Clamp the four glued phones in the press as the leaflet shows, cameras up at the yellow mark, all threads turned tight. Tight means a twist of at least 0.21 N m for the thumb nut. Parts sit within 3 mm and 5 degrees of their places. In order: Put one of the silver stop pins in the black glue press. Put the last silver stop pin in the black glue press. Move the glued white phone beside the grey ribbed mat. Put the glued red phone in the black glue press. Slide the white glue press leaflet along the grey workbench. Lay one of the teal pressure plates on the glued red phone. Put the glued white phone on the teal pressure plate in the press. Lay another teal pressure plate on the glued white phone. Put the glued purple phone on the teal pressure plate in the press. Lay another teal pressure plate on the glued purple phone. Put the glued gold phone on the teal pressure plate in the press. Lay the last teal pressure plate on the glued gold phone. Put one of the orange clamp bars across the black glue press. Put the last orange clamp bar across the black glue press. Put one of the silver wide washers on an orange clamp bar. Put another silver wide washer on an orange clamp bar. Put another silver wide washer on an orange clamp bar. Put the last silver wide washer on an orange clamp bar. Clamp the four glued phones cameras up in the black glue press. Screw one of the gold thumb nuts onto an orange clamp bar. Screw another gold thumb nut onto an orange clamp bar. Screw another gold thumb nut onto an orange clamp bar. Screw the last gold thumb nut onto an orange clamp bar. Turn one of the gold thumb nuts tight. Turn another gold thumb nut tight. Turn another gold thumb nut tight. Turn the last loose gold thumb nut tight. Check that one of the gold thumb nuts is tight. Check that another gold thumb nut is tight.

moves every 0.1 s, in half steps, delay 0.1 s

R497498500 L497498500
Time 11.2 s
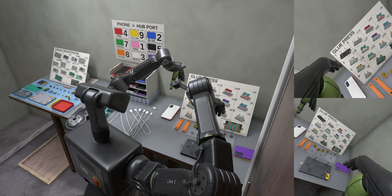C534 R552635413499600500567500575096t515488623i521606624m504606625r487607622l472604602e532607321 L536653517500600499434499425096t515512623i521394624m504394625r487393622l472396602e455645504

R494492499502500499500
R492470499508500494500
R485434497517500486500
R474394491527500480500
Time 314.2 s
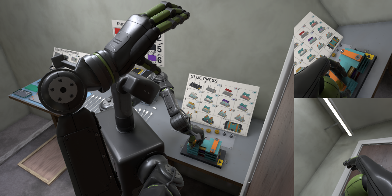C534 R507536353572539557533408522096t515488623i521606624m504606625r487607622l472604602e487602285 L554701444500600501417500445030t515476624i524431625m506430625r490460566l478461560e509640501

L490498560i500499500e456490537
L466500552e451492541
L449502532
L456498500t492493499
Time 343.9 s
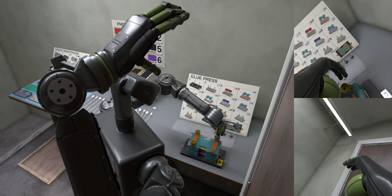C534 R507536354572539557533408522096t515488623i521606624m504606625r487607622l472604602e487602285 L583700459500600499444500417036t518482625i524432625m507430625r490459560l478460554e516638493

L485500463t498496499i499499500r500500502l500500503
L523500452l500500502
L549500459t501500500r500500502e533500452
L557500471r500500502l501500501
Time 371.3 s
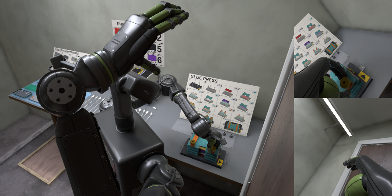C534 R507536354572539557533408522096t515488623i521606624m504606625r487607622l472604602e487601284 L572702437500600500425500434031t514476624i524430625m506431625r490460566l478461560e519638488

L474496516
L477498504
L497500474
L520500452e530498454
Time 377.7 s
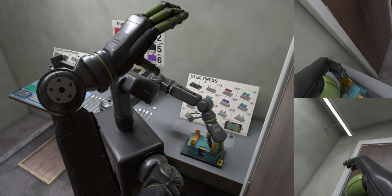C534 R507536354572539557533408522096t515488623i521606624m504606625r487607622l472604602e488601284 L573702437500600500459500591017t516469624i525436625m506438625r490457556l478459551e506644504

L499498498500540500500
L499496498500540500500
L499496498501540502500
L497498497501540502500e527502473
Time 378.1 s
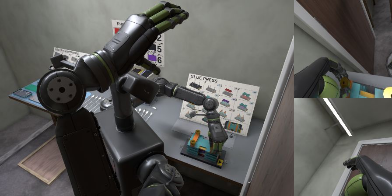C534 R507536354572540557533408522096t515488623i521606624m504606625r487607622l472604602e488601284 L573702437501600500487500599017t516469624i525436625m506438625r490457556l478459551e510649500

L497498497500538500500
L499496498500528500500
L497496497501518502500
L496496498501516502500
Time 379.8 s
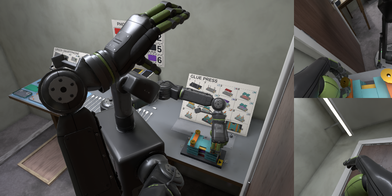C534 R507536354572540557533408522096t515488623i521606624m504606625r487607622l472604602e488601284 L574702437500600500512500599017t516469624i525436625m506439625r490457556l478459551e515649494

L497498500500500500500
hold
hold
hold
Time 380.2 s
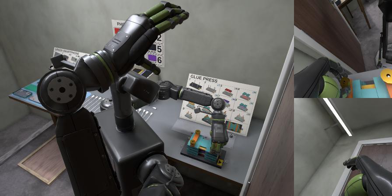C534 R507536354572539557533408522096t515488623i521606624m504606625r487607622l472604602e488601284 L574702437500600500511500599017t516469624i523435625m505438625r490457556l478459551e515649494

L500498500500500500500
Lt493469486i498517494m501511495
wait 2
Lt495470487m500510496
Lt496485495i498508498m500505498
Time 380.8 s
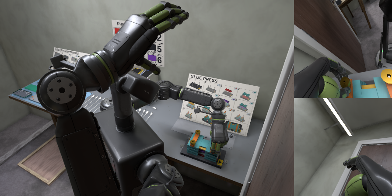C534 R507536354572539557533408522096t515488623i521606624m504606625r487607622l472604602e488601284 L574702437500600500510500599019t516470624i524434625m506438625r490457556l478459551e515650495

Lt500501500i499500500m499500500
Lt500502500i500498500m500498500
Lt500504500i500496500m500495500
Lt499508500i500491500m501490500r500502502l500501502
Lt498508500i500491500m501489500r500501504l501503503
Lt499506500i500497500m501494500r500502507l501502505
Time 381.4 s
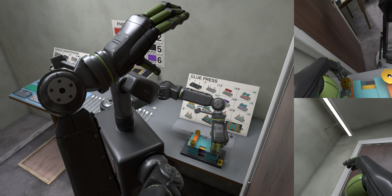C534 R507536354572539557533408522096t515488623i521606624m504606625r487607622l472604602e488601284 L574702437500600500511500599035t516478624i524426625m506429625r490458558l478460553e515649494

Lt499501500l500501503
Li499503500m500501500r500500504l500500502
Lt500499500r500500502l500500502
Lr500500502
Lr500500502l501500502
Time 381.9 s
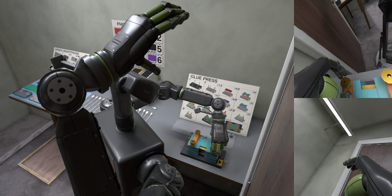C534 R507536354572539557533408522096t515488623i521606624m504606625r487607622l472604602e488601284 L574702437500600500511500599036t515479624i523428625m506428625r490459564l478461558e515649494

Li500499500r500500502l501500502
L496482501500502500500
L494456499r500501501
L488444502500482500500
L481450508498452501500e459466550
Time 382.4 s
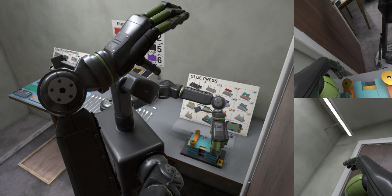C534 R507536354572539557533408522096t515488623i521606624m504606625r487607622l472604602e488601284 L573696436500600500511500599037t515479624i523427625m506428625r490460566l479461559e514646496

L472468516500428500500e435458565
L467488520500416500500e426454564
L466500518497416500500e436454548
L472498516499422498500e448438531
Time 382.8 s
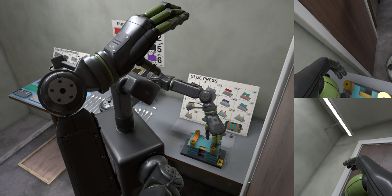C534 R507536354572539557533408522096t515488623i521606624m504606625r487607622l472604602e487601284 L567691440500600501458499591037t515479624i523427625m506428625r490460566l479461559e500636509

L475502513500428500500e462434514
L476502512498430501500e471452509
L475502511498432501500e479484510
L473502515498430501500e488522510
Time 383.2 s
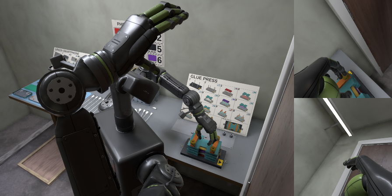C534 R507536354572539557533408522096t515488623i521606624m504606625r487607622l472604602e488601284 L562691442500600500418499557037t515479624i523427625m506428625r490460566l479461559e493627512

L473502517500420500500e499528506
L473500520500412500500
L470500517500408497500
L470506517502410499500
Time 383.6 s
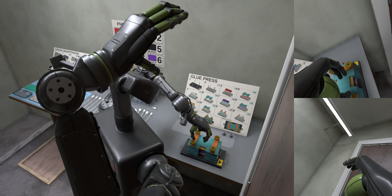C534 R507536354572539557533408522096t515488623i521606624m504606625r487607622l472604602e488601284 L555692446499600499400499500037t515479624i523427625m506428625r490460566l479461559e495630511

L473516515500416500500e550500466
L479528512501434502500
L488538507501462502500
L494538505501484502500
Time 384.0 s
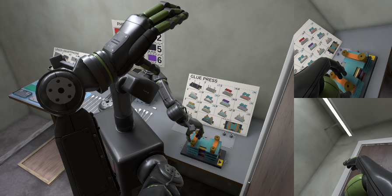C534 R507536354572539557533408522096t515488623i521606624m504606625r487607622l472604602e488601284 L550696448501600499414500449037t515479624i523427625m506428625r490460566l479461559e503633506

L498522504
hold
hold
hold
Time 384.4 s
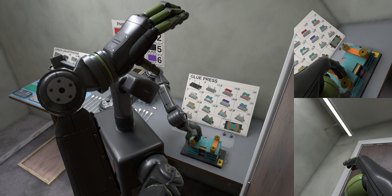C534 R507536354572539557533408522096t515488623i521606624m504606625r487607622l472604602e488601284 L550700449500600500416500446037t515479624i523427625m506428625r490460566l479461559e504635505

L495502512t500499500
L488502523t501490498i500504499m500504499r500500499l500500499
L480502522t500497500i500503500m500503500r500500499l500500501
L476500512t501489498i500505499m500505499l500500499
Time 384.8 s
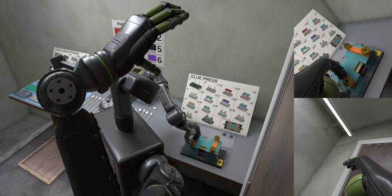C534 R507536354572539557533408522096t515488623i521606624m504606625r487607622l472604602e488601284 L548701452500600500416500446028t516473623i523430625m506430624r490460566l479461559e500635508

L489500481501500502500t499503501i500501501m500500501r500500501l500500501
L508500454t500492498i500504499m500504499r500500499l500500499e548498460
L532500442t499506501i501502500m500498501r500500501l500500501e555498454
L543500451i501508499e545500460
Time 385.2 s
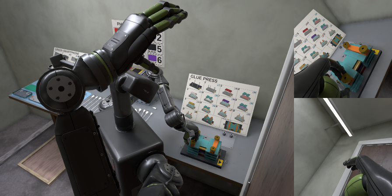C534 R507536355572540557533408522096t515488623i521606624m504606625r487607622l472604602e488602284 L549701447500600501417500445027t515470623i524428625m506426626r490460565l478461559e507635503

L538500484e517500483
L527500527i500501500m500503499
L501498554i500499500
L473498559
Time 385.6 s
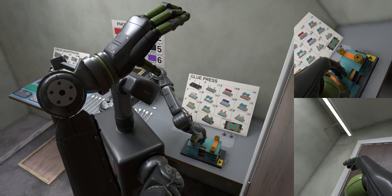C534 R507536353572539558533408522096t515488623i521606624m504606625r487607622l472604602e487601284 L555701448499600500416500446032t517477624i524431625m506430625r490460567l478461560e506635504

L452500540t498499500
L451500513t494494499
L474500475e518496485
L505500449
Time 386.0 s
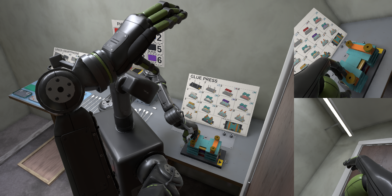C534 R506536354572539557533408522096t515488623i521606624m504606625r487607622l472604602e488601284 L546701451500600501416500445032t515476624i524428625m506430625r490460567l478461560e501635507

L531500440
L543500448i500508499
L540500485
L528498531i500501500
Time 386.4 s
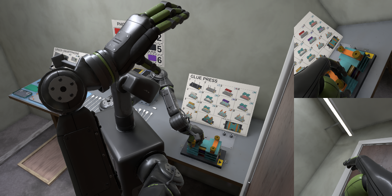C534 R507536353572540557533408522096t515488623i521606624m504606625r487607622l472604602e488601284 L554701443499600501416500445031t515476624i524431625m506430625r490460567l478461560e510636500

L501498557e458492537
L477498556
L472502523t497500500
L481504493t491496500
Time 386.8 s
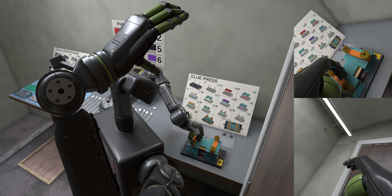C534 R506536353572539557533408522096t515488623i521606624m504606625r487607622l472604602e487601284 L551701451499600500416500445035t520481625i524431625m506430625r490460567l478461560e503635507

L492502484t492494499
Lt498498500
hold
Lt502501500
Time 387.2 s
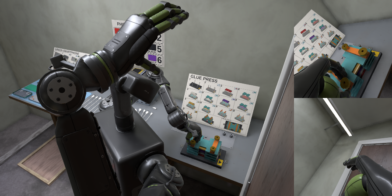C534 R507536354572539557533408522096t515488623i521606624m504606625r487607622l472604602e488601284 L550702449499600500416500445030t514476624i524431625m506430625r490460567l478461560e504636505

Lt501495500i500505500m500505500
Lt501488500i500511500m500511500
Lt500491500i500509500m500508500
Lt501492498i499503499m500503499r500500499l501500499
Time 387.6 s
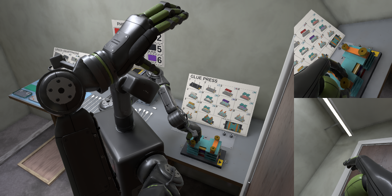C534 R507536354572539557533408522096t515488623i521606624m504606625r487607622l472604602e488601284 L550701449500600501416500446020t514472625i525436626m506436626r490460567l478461560e504635505

Lt503479492i498508496m500507495r500500497l501500497
Lt504468486i497514494m499512493
L501500502499502498500m499513494r500500497
L501498502499516498500t504469486i497517494m499515494r500500497l501499497
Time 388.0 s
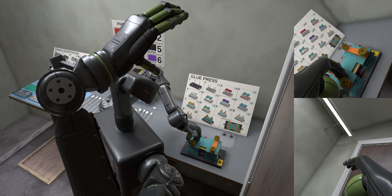C534 R507536354572539557533408522096t515488623i521606624m504606625r487607622l472604602e488601284 L550702449500600500416500446018t514469624i524435625m505437624r490460564l479461557e504636505

L501498502500532500500t505469487r500500497
L503498500500538500500m500514494r500500497
L503498500500538500500r500500497l500500498e467490525
L503498500499538498500
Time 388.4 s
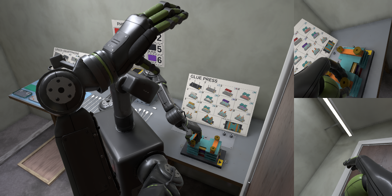C534 R507536354572539557533408522096t515488623i521606624m504606625r487607622l472604602e488601284 L550702449500600500405500469018t516469624i523435625m505438624r490460560l479460554e498635510

L502498499499540498500r500499497l500500498
L502498499500540500500
L502498499498540501500
L502498499498540501500t501468486m500512495r500499499l500499499e470490514
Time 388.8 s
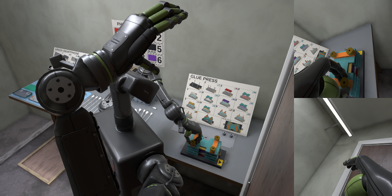C534 R507536354572539557533408522096t515488623i521606624m504606625r487607622l472604602e488602284 L550702449500600500400500497018t516469624i523435625m505438624r490459558l479460552e491634514

L502498499500538500500
L502498499499538498500
L502498499499538498500r499499499l500499499
L502498499500540500500
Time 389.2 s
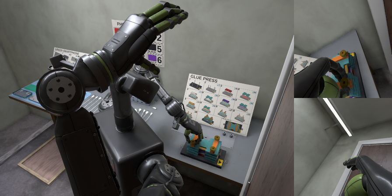C534 R507536354572539557533408522096t515488623i521606624m504606625r487607622l472604602e488602284 L550702449500600500403500526018t516469624i523435625m505438624r490459557l478459551e486633517

L502498499500540500500
L502498499498540501500e493480498
L502498499498538501500
L502498499500538500500t500469486r500499499
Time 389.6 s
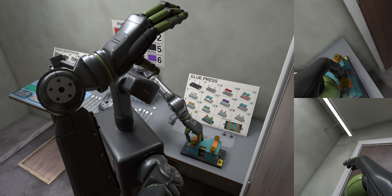C534 R507536354572539557533408522096t515488623i521606624m504606625r487607622l472604602e488602284 L550702449499600500415500553018t516469624i523435625m505438624r490458556l478458551e484629517

L500498497500538500500
L500498497500540500500
L500498497500538500500
L500498497500530500500
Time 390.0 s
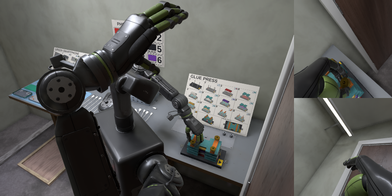C534 R507536354572539557533408522096t515488623i521606624m504606625r487607622l472604602e487602284 L550702449500600500433500574018t516469624i523435625m505438624r490457556l478458551e484630517

L500498497498520501500
L500498497498514501500
L500498497500514500500t499468486m501511495e503502500
L500498497500514500500
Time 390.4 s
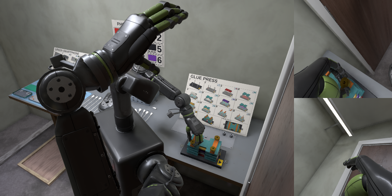C534 R507536354572539557533408522096t515488623i521606624m504606625r487607622l472604602e488602284 L550702449500600499442500582017t516469624i523435625m505438624r490457556l478458551e484632517

L500498497500516500500
L500498497501524502500
L499498496501532502500
L499498496500528500500
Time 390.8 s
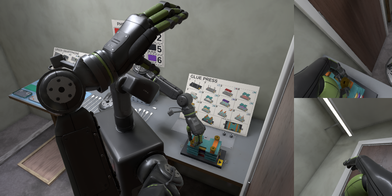C534 R507536354572539557533408522096t515488623i521606624m504606625r487607622l472604602e488602284 L551702449500600500457500590018t515470624i523435625m506438624r490457556l478458551e486635517

L499498496498520501500t498468486
L497498497500516503500
L497498497501514502500
L499498496500514500500
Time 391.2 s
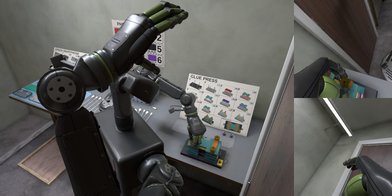C534 R507536354572539557533408522096t515488623i521606624m504606625r487607622l472604602e488602284 L551702449500600500468500595017t514469624i523436625m506438624r490457556l478458551e488638516

L499498496500516500500
L497498497501524502500
L499498496501534502500e522508489
L499498496500540503500
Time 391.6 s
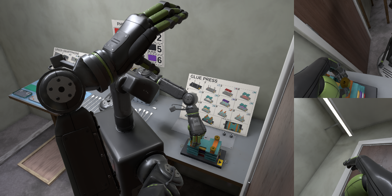C534 R507536354572539557533408522096t515488623i521606624m504606625r487607622l472604602e488601284 L551702449501600500484500599017t513469624i523436625m506438624r490457556l478458551e490640515

L497498497500542503500
L497498497501542502500
L497498497500538500500
L497498497500530500500
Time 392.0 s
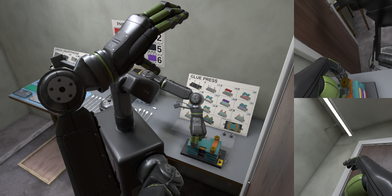C534 R507536354572540557533408522096t515488623i521606624m504606625r487607622l472604602e488601284 L551702449500600499513500599017t513469624i523435625m506438624r490457556l478458551e496643512

L497498497501520502500e517496489
L497498497501516502500
L497498497501516502500
L497498497501516502500t501469487
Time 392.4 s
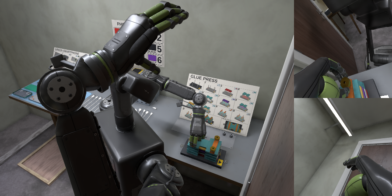C534 R507536354572540557533408522096t515488623i521606624m504606625r487607622l472604602e488601284 L551702449501600500525500597017t513469624i523435625m506438624r490457556l478458551e499642510

L496498498501514502500
L496498498501514502500
L496498498501516502500
L496498498501514502500
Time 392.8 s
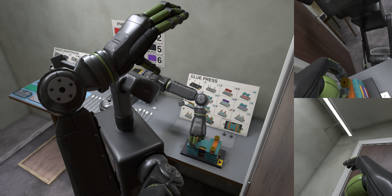C534 R507536354572540557533408522096t515488623i521606624m504606625r487607622l472604602e488601284 L551702449500600500534500594017t514469624i523435625m506439624r490457556l478458551e501643509

L496498498501514502500
L496498498500516500500
L496498498500518500500
L496498498501526502500
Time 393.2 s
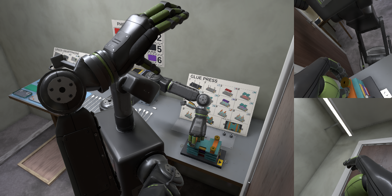C534 R507536354572540557533408522096t515488623i521606624m504606625r487607622l472604602e488601284 L551702449501600499544500590017t514469624i523435625m506439624r490457556l478458551e503643507

L496498498501534502500e529498478
L496498498501540502500
L496498498501538502500
L497498500501530502500
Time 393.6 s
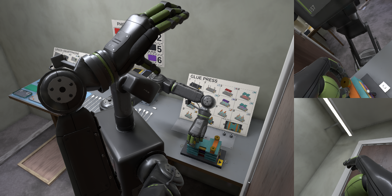C534 R507536354572540557533408522096t515488623i521606624m504606625r487607622l472604602e488601284 L551702449501600499565500576017t515469624i523435625m506439624r490457556l478458551e508644503

L496498501501520502500
L496498501501516502500
L496498501501516502500
L496498501501514502500
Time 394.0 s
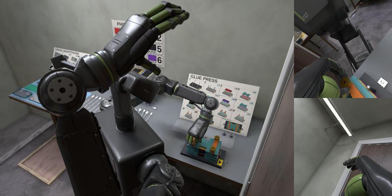C534 R507536354572540557533408522096t515488623i521606624m504606625r487607622l472604602e488601284 L551702448500600500574500567017t515469624i523435625m506439624r490457556l478458551e510644500

L496498501500516500500
L496498501500526500500e517494486
L496498501500532500500
L496496501501524502500
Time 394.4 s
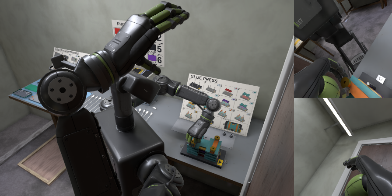C534 R507536354572540557533408522096t515488623i521606624m504606625r487607622l472604602e488601284 L551702448500600499584500554017t515469624i523435625m506439624r490457556l478458551e513643497

Lm499510496
hold
hold
Lt499471488i499516494m500508496
Lt499487496i500507498m501504498
